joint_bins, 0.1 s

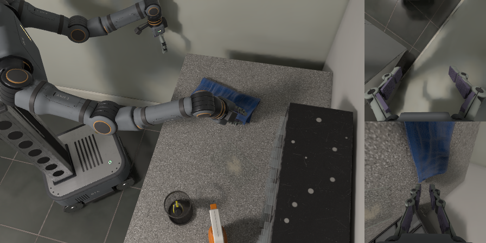R joints 60 37 46 35 -79 40, 704 -535 938, 58 3 -81, 74 41 54, 20. L joints 48 -16 51 -11 -100 10, 623 75 763, 0 0 -100, 0 100 0, 106. Torso joints 614. Camera 384 -1047 1949, 12 50 -86, 91 -40 -11

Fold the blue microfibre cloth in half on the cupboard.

128 128 126 128 129 127 49 128 128 128 128 128 128 255 128
